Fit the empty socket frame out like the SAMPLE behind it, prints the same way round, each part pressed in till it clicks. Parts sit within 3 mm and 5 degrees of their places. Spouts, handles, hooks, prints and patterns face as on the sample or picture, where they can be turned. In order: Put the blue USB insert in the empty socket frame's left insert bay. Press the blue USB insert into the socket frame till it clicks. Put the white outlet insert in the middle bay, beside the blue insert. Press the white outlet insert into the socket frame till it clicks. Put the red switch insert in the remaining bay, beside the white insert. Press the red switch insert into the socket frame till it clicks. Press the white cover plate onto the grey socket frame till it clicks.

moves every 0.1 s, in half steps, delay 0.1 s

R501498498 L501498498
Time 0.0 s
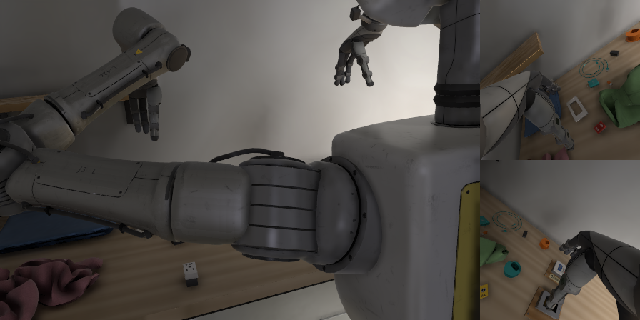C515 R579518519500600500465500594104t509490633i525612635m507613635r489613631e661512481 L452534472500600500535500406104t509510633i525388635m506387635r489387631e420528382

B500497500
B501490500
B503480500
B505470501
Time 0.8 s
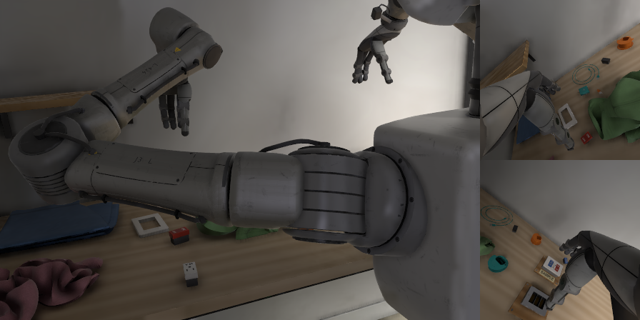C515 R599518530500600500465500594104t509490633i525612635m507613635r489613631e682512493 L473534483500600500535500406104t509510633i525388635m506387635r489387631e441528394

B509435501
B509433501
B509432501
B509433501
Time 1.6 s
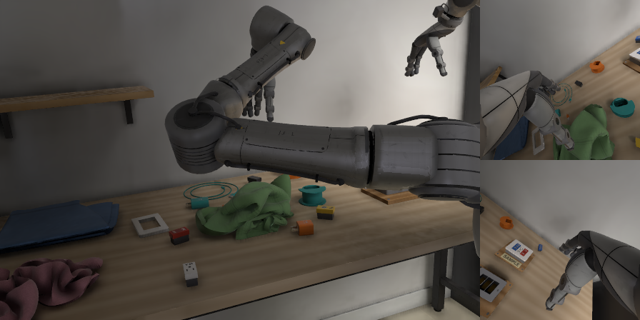C515 R646518556500600500464500593104t509490633i525612635m507613635r489613631e725512517 L519534508500600500536500407104t509510633i525388635m506387635r489387631e485528416

B506459500
B504467500
B503477501
B502487500
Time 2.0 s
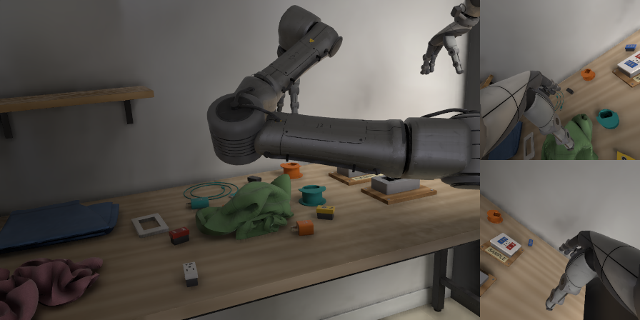C515 R661519564500600500464500593104t509490633i525612635m507613635r489613631e743512527 L535534516500600500536500407104t509510633i525388635m506387635r489387631e503528426

hold
hold
hold
hold
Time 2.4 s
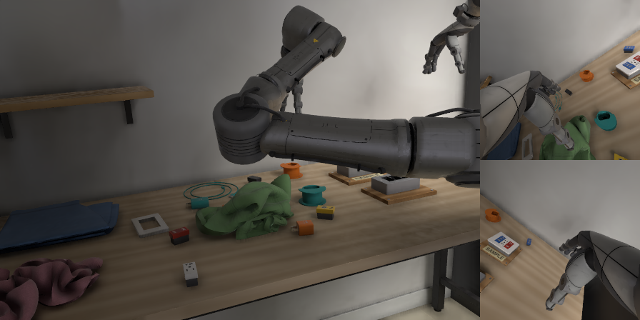C515 R661518565500600500464500593104t509490633i525612635m507613635r489613631e744512528 L535534516500600500536500407104t509510633i525388635m506387635r489387631e504528427

hold
hold
Lr500501500
Lr499519501
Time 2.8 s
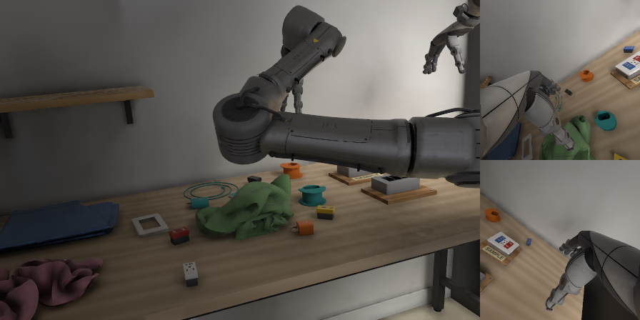C515 R662518565500600500464500593104t509490633i525612635m507613635r489613631e744512528 L536534517500600500536500407104t509510633i525388635m506387635r489387631e504528427

Li501500500r499551488
Lr500566456
Lr501546447
Lr502517459
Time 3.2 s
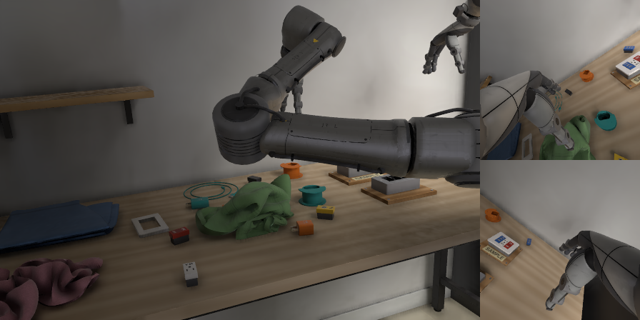C515 R661518565500600500464500593104t509490633i525612635m507613635r489613631e744512528 L535534516500600500536500407104t509510633i526388635m506387635r488456592e504528427

hold
Lr501501493
Lt500497501i500502501m500501500r500499495
L508502507t501493501i500505501m500505500
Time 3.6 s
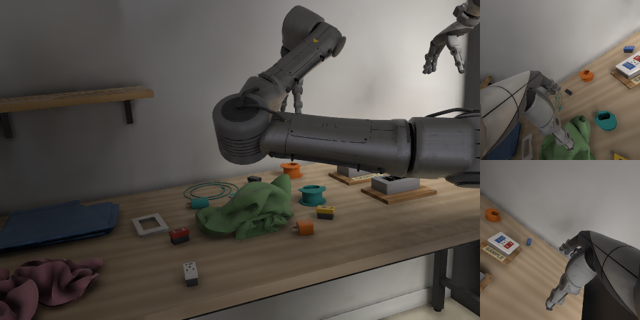C515 R661518565500600500464500593104t509490633i525612635m507613635r489613631e744512528 L535534516500600500536500407104t509510633i526388635m506388635r490458573e504528427

L516508521t501490501i500509501m500508500
L534518542501498498500t502490500i500508499m500510500
L548524562501494498500t501491499i500503498m500511500
L559530574501492496500t501491500m500511500
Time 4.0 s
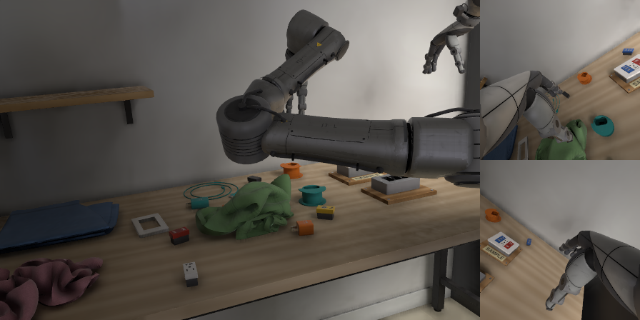C515 R661518565500600500464500593104t509490633i525612635m507613635r489613631e744512528 L542538525501600499538499407081t511497634i525400636m506399635r489456571e507531437

L564530578503490497500t501491500i500503499m500511500
L564532578503488497500t501495500i500507500m500505500
L564530578504488495500t501497500i500510500m500505500
L564532578506488496500t500498500i500505500
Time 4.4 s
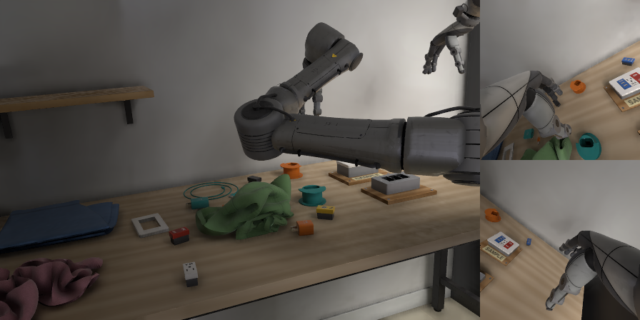C515 R661518565500600500464500593104t509490633i525612635m507613635r489613631e744512528 L555545542505600501545499411065t512489634i525407635m506409635r489456571e516535455

L562532577506488496500i500505500
L562532577506488496500t500489499i500504500m500505499r500500499
L562532577506488496500t500500499i500501500m501500500r499500500
L562532577506488496500t500501500i500501500r500500501
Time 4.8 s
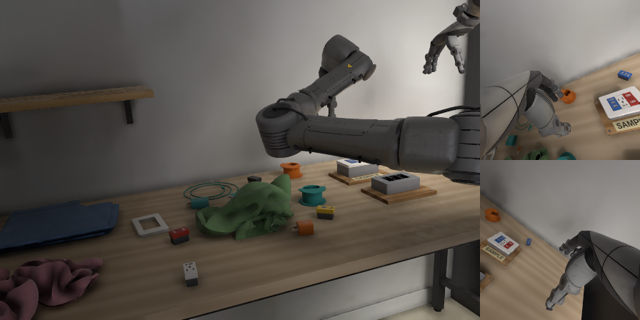C515 R662518565500600500464500593104t509490633i525612635m507613635r489613631e744512528 L567551558507600504552499415055t513483634i525412635m506413635r489456571e525537467

L561532579504488495500r500500501e570506561
L561530579506488496500
L560530576506488496500
L560534576506488496500
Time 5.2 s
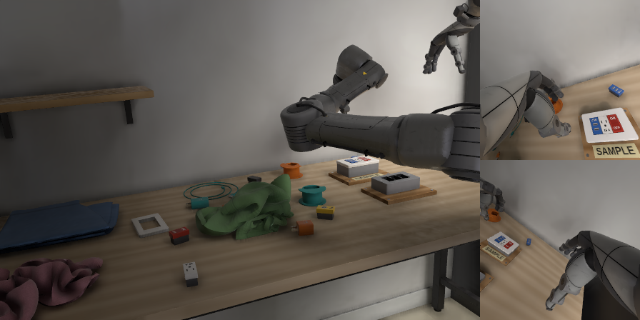C515 R662518565500600500464500593104t509490633i525612635m507613635r489613631e744512528 L582559577510599506560499420059t512487634i525412635m507411635r489456572e545539483

L559532578506488496500i500499500
L560532576508488496500
L560532576508488496500
L557542573508488496500
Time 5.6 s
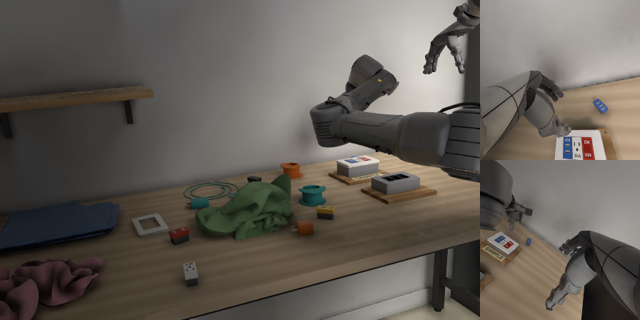C515 R662518565500600500464500593104t509490633i525612635m507613635r489613631e744512528 L594566592512599510566499425060t512487634i525411635m507411635r489456572e560540491

L552550567508488496500
L540560550508488496500
L527564533508490496500
L509554516505492498500
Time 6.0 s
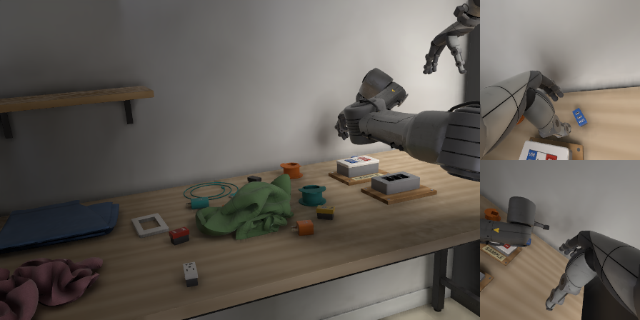C515 R662518565500600500464500593104t509490633i525612635m507613635r489613631e744512528 L605579606514598514573500431060t512487634i525411635m507411635r489456572e585544497

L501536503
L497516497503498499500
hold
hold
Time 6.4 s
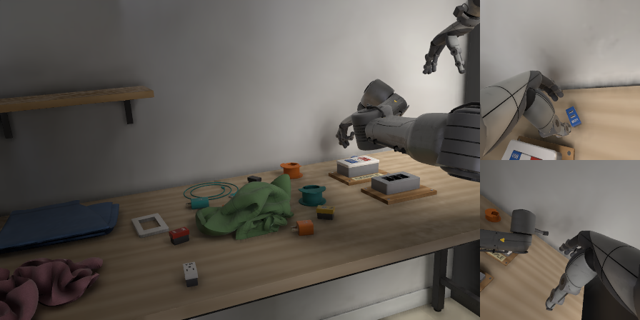C515 R662518565500600500464500593104t509490633i525612635m507613635r489613631e744512528 L606584607514598516574500433060t512487634i525411635m507411635r489456572e587546497

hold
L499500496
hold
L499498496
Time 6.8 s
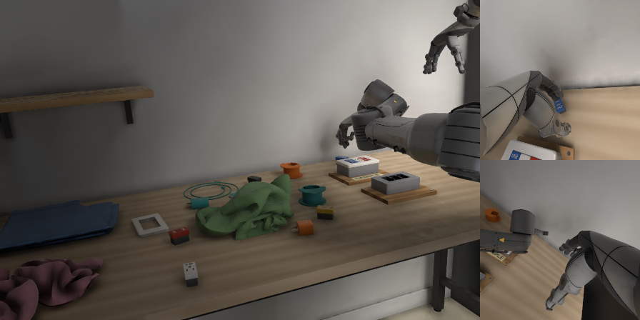C515 R662518565500600500464500593104t509490633i525612635m507613635r489613631e744512528 L606584607515598516574500433060t512487634i525411635m507411635r489456572e587547497

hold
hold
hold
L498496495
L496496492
